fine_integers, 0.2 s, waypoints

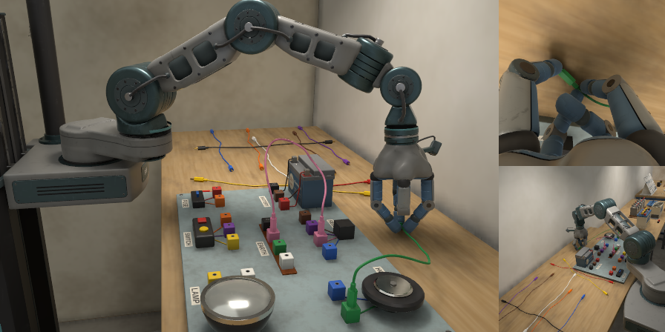R 667 -329 876, 6 -13 -99, -40 -91 9, 9, tips 0 -51 161, 10 0 157, 0 -23 109, -10 0 157. Base. Camera 250 -1026 1247, 16 93 -32, 99 -17 1
66674,-32865,87597,29639,-6092,1285,860,0,-5060,16096,1025,0,15718,0,-2300,10927,-965,0,15709,0,0,0

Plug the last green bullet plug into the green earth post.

66634,-32981,87122,29513,-6084,1172,970,0,-5217,15584,744,0,15585,0,-2320,10984,-712,0,15561,1,0,-4
